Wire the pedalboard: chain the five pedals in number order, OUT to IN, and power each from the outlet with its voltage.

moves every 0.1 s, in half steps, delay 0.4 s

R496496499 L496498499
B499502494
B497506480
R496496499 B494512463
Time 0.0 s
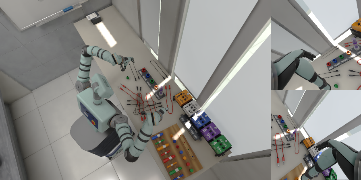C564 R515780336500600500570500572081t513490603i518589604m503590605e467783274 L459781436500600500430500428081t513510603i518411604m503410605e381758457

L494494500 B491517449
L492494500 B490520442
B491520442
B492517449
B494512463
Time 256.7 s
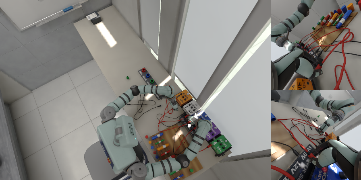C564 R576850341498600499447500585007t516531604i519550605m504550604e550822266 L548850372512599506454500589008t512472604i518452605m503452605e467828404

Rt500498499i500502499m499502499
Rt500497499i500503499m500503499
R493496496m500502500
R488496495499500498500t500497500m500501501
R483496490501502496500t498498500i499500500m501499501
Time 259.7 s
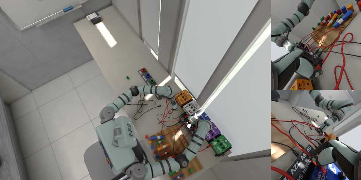C564 R575849341499600500447499585000t521537603i519545605m506549606e549821267 L547850371512599506453500589008t512472604i518452605m503452605e467828404

Rt494489501i500511501m499506499 L498494499500498500500
Rt495486502i501513501m499507499
Rt495484502i501513502m499507500
Rt496488501i501505500m500504500
Rt499497500m500501500
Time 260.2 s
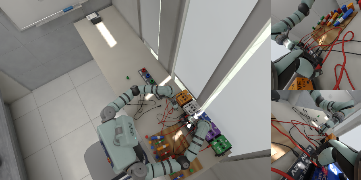C564 R575849341499600500448500585000t518536603i517544604m504549606e550822264 L548850372511599506453500588008t512472604i518452605m503452605e467828404

Rt500501500i500498500m500499500
Rt501503500
R497498497 L498498499
R497498497
hold
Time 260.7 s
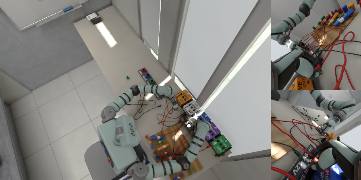C564 R575850340499600500448500586024t512520604i518557605m503557605e550823263 L548850372511599506453500588008t512472604i518452605m503452605e466828404

hold
L500498500
L504498501
L507500502
L505498505
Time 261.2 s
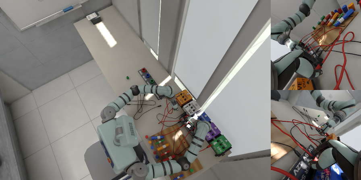C564 R574850340500600500448500586020t513523604i518555605m503556605e550823262 L548850372511599506453500588008t512472604i518452605m503452605e466828404

L505496505
L505498505t500485495i499510496m501508496
L505498505
L507496504
L507496502
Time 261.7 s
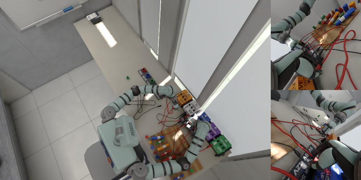C564 R574850340500600500448500586020t513523604i518555605m503556605e550823262 L550850373511599506453500588008t512472604i518452605m503452605e467827403

hold
L498496501
hold
hold
hold
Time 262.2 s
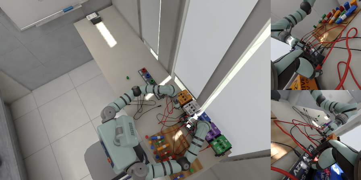C564 R574850340500600500448500586020t513523604i518555605m503556605e550823262 L552851374511599506453500588008t512473604i518452605m503452605e469827402

L501496502
L505496503t502474489i499516493m501511494
L508496506t505463479i498524487m501516491
R498496499 L510496508t504462478
L512498507t503461477i495523487m500516491
L513498509i497524486
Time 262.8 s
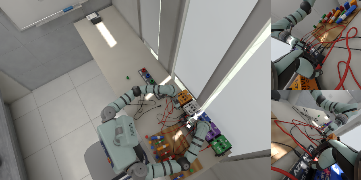C564 R574850340500600500448500586020t513523604i518555605m503556605e550823262 L553850374511599506453500588008t512473604i518452605m504452605e469827402

hold
L504496507
hold
hold
L501496504t502463478
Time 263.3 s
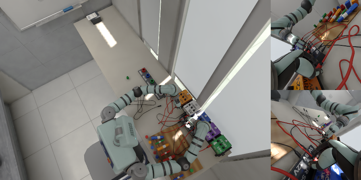C564 R574850340500600500448500586020t513523604i518555605m503556605e550823262 L555851375511599506453500588006t514471604i518453605m504453604e472826400

L501496502500500500500t501464479
L498496501
L496496499t500472487i499518491m500512494
R498498499 Lt500490497i500506498m500504498
Lt501500500i500499500m501500500
Lt501501500m501499500
Lt501501500i500499500m501498500
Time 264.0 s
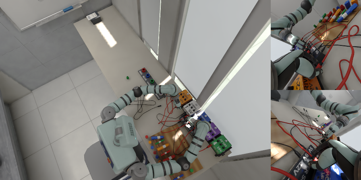C564 R574850340500600500448500586020t513523604i518555605m503556605e550823262 L555851375511599506453500588006t514471604i518453605m504453604e471826400

Lt500502500i500498500m500498500
Lt500504500i500495500m500495500
L495496497499500502500t499503500i500495500
L493496496498498507500
L486494494495498512500t499500500
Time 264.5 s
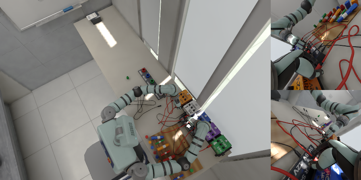C564 R574850340500600500448500586020t513523604i518555605m503556605e550823262 L555851375511599506453500588011t514474605i518450605m504450605e471826400

L481494493492496515500t499496500i500503500m500502500
L486494494492496510500t499494500i500505500m500504500
L490496494496498507500i500505500m500504500
Lt500495500i500505500m500504500
Lt500495500i500505500m500499500
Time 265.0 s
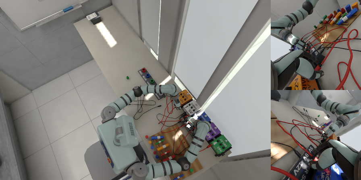C564 R574850340500600500448500586020t513523604i518555605m503556605e550823262 L553850374505600503452500588019t513477605i518445605m504446605e472825400

Lt500500499i500505500m500499500
Li500505500
Lt501484494i499510496m500506498
L498496501t503470487i499518491m500511496
L501496504t505462478i498523485m500514493
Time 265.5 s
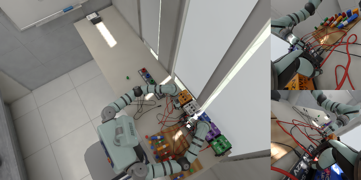C564 R574850340500600500448500586020t513523604i518555605m503556605e550823262 L551850373500600500451500587009t513471605i518452606m504448605e472824400

L504498505
L511498509t504466479
L518498514
L521498517m503513494
L522500519
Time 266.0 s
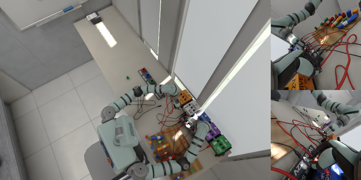C564 R574850340500600500448500586020t513523604i518555605m503556605e550823262 L551850374500600500451500587002t514467603i517454605m502450605e472824400

L521500517
L514498513
L511500511
hold
hold
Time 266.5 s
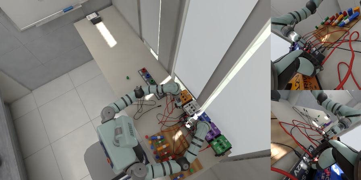C564 R574850340500600500448500586020t513523604i518555605m503556605e550823262 L555850376499600500451500587002t520466603i519453605m504450605e475822396

Rt500502500i500498500 L501500504t499470482i496523488m500512494
Rt501511497i499493498m500497499 L493500498t495484493i497512494m500506497
Rt500503500i500498500m500499500 L493498498t493503500i499498499m499498499
Rt500498501i500502501 L494498500t493510501i499493500m500496500
Ri500504501 L496496499t492511501i500492500m500496500
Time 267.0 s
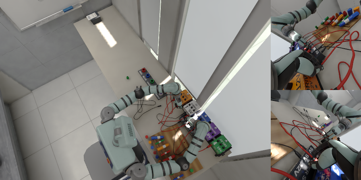C564 R574850340500600500448500586020t513523604i518555605m503556605e550823263 L555850376500600500452500588002t521466603i519453605m504450605e477821395

L496492499t492510501i500493500m500497500
Rt500499500 L493480496t497504500i500497500m500499500
R496490499 L488468495t501500500i500500501
R491466498 L482448495i500501500
R483440498 L474430495498498501500
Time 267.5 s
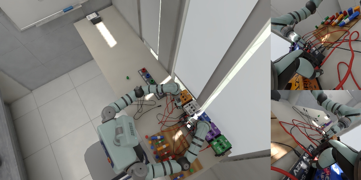C564 R574850340500600500448500586017t513525605i518554605m503555605e550823262 L554850376500600500451500587017t513475604i518446605m504446605e475823397

R453426509500502500500 L454414498498494501500i500501500
R423430523500504500500 L433408506500490500500
R404454545500508500500 L413418522500484500500
R396480566500514500500 L398434536498478501500
R395492579501516502500 L391454549498476501500
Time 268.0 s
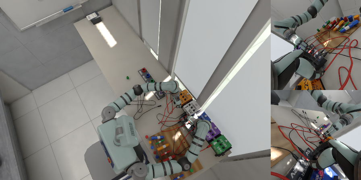C564 R572842340500600500449500586018t513524604i517555605m503555605e551820262 L550838375500600500450500586019t513477604i518445605m504445605e473818400

R399496584501516502500 L389470557499476502500
R401506585500514500500 L391484563499478502500
R405520584500514500500 L389492566499480502500
R413538582502512501500 L392496569501480502500
R424556579502510501500 L395498572501482502500
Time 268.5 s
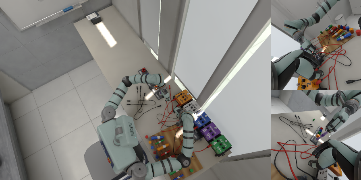C564 R546834356500600500458500591018t513524604i517555605m503555605e550816267 L524820383501600500435500576019t513476604i518445606m504445605e452811416

R445578563502508499500 L404498572499484502500
R467588544502506499500 L415498569499486502500
R486572525 L434498555501490502500
R496548509 L454496537501492502500
R500524500 L476496519
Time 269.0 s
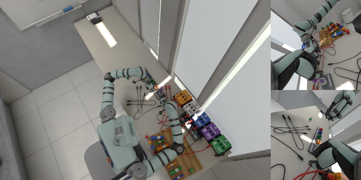C564 R522844379499600499469500595018t513524604i517555605m503555605e542818286 L495819402501600500422501562019t513476604i518445606m504445605e416806425

R501506498
hold
hold
hold
hold
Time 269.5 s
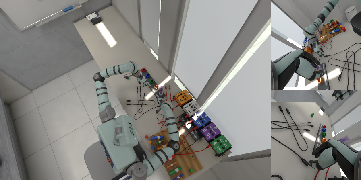C564 R519859384499600500471500596018t513524604i517555605m503555605e537827291 L483819414500600499417500556019t513476604i518445606m504445605e397799421

hold
R501496496
hold
R501498498
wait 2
R491518498500502500500
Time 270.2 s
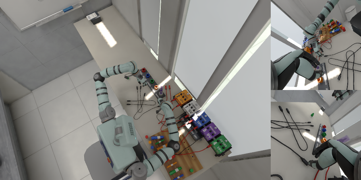C564 R519859384500600500471500596018t513524604i517555605m503555605e537827291 L483819414500600499417500556019t513476604i518445606m504445605e397799421

R487540499
R491548498
R497546497
R499532496
R497516497t500503500i500497500m500498500
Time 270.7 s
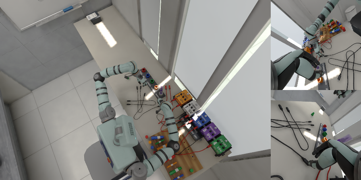C564 R519862384499600500472500596018t513524604i517555605m503555605e537828291 L483819414500600499417500556019t513476604i518445606m504445605e397799421

R498506499t500505500i500495500m500496500
R499500498499500498500t500505500i500495500m500496500
Rt500506500i500494500m500496500
R499500498502500499500t500506500i500494500m500496500
Rt500501500i500497500m500495501
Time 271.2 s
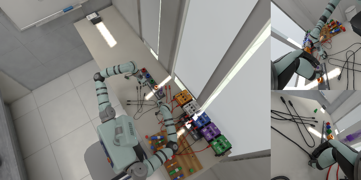C564 R518871384499600500472500596016t513525605i517554605m503554605e535835290 L483819414500600499417500556019t513476604i518445606m504445605e397799421

Rt500504499i500497499m501500500
Rt500509497i500495498m500499499
Rt501514496i500492497m500498498
Rt501516495i499491497m500496498
hold
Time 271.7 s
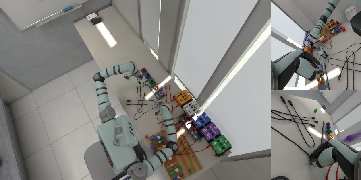C564 R518871384500600500472500596009t513527605i518548606m503549606e535835290 L483819414500600499417500556019t513476604i518445606m504445605e397799421

Rt501511497i499493498m500497499
Rt500503499i500498499m500499500
R501498498t500499500i501501500m500501500
Rt500498500i501501500m500502500
R499496496t500498500i500502500m500502500
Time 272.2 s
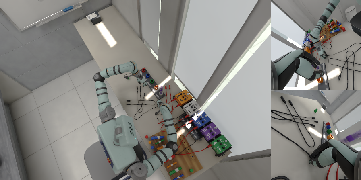C564 R518871384500600500472500596007t512529605i517548606m503549605e535835290 L483819414500600499417500556019t513476604i518445606m504445605e397799421

Rt500497500i500503500m500503500
R496498495t500496500i500504500m500503500
Rt500496500m500502500
Rt500504500i500495500m500496500
R499500498t500507500i499493500m500495500
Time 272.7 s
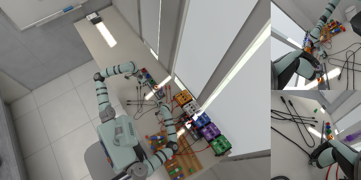C564 R518871384500600500472500596011t513527605i518550606m503551605e535835290 L483819414500600499417500556019t513476604i518445606m504445605e397799421

Ri499492500m500494500
Rt500505500i500492499
Rt501506498i500494498m500498499
Rt501511496i499492496m501497498
Rt501514494i499491495m501496497
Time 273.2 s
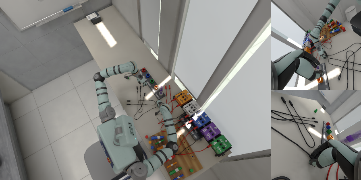C564 R518871384500600500472500596009t512528605i518549607m503550606e535835290 L483819414500600499417500556019t513476604i518445606m504445605e397799421

Ri499493496
Ri499492496
hold
hold
R497468497
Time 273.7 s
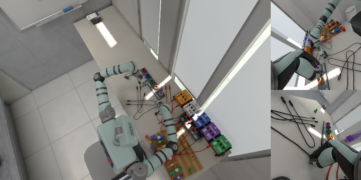C564 R518871384500600500472500596006t512529605i518546606m504549605e535835290 L483819414500600499417500556019t513476604i518445606m504445605e397799421

R495436495
R491416490502500499500
R489404482504500499500
R487392477508498500500
R486386473512498499500
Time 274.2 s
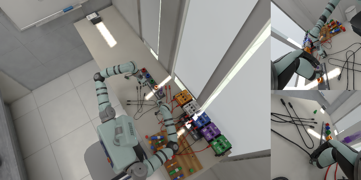C564 R517867384500600500472500596006t512530604i518547606m504549605e536834290 L483819414500600499417500556019t513476604i518445606m504445605e397799421

R487382468516500498500
R489380466518500499500
R489382466518498499500t503513496
R489382468520498499500
R492386471525498499500
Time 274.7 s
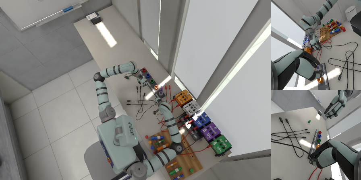C564 R514839379501600508471493595006t512530604i518547606m504549605e541820287 L483819414500600499417500556019t513476604i518445606m504445605e397799421

R495388472532496502500
R496390472538494502500
R497394474540494502500e509506479
R498400478540494502500e505510488
R500408484539494500500e501510498
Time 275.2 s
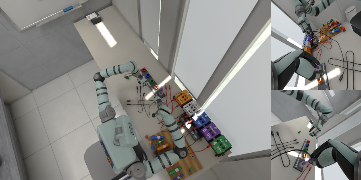C564 R512808372502596529470473591006t513530604i518547606m504549605e546806280 L483819414500600499417500556019t513476604i518445606m504445605e397799421

R498416494534494497500
R497422503532494495500
R494428510529494494500
R494434516526492495500
R495440520521494494500
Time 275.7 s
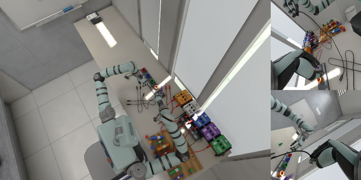C564 R511780367499579562465442574006t513530604i518547606m504549605e548805275 L483819414500600499417500556019t513476604i518445606m504445605e397799421

R496444522517496495500
R495448526512498497500
R496450530509498495500
R496454532
R497458534506500498500
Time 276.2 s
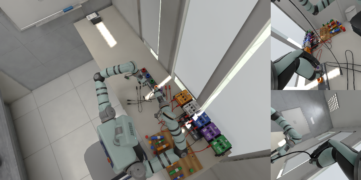C564 R510761373499563578457429556006t513530604i518547606m504549605e545803281 L483819414500600499417500556019t513476604i518445606m504445605e397799421

R497466528
R500476515504500499500t501512496
R508486485
R521492455500498500500t501509497i500493497m499497499
R531494425
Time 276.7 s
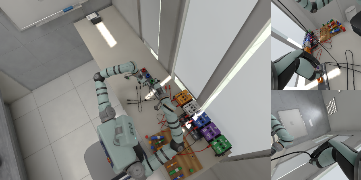C564 R509749383499558582455427551006t513530604i518547606m504549605e539795290 L483819414500600499417500556019t513476604i518445606m504445605e397799421

R535494409498498499500m500497499
R525496418495498497500t501511497
R514502436493498498500t501513496i499492497
R495526460484506500500m500496499
R480552479470514504500
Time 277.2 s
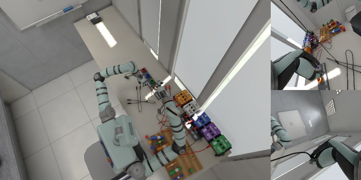C564 R515747373498557582454427550006t512529604i518547606m503549605e541795285 L483819414500600499417500556019t513476604i518445606m504445605e397799421

R474574488458518507500i499491497e503482481
R477590492452520507500m500496498
R484590496452518507500
R490580501457514508500
R493574504458512507500
